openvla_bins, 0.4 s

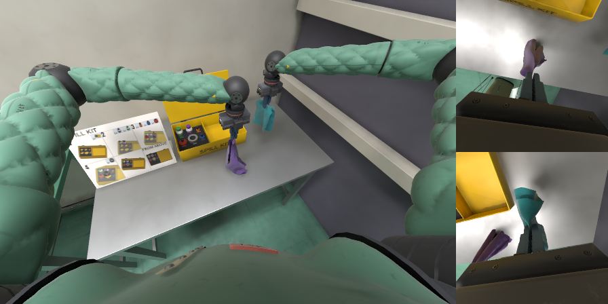R 199 -246 802, 0 61 79, 92 -30 23, 4. L 25 -69 655, 0 61 79, 93 -30 23, 3. Base. Head -5 52. Camera 754, 0 -61 -79

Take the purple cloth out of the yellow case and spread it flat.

68 112 137 128 128 128 14 77 177 155 128 128 128 12 128 128 128 128 128
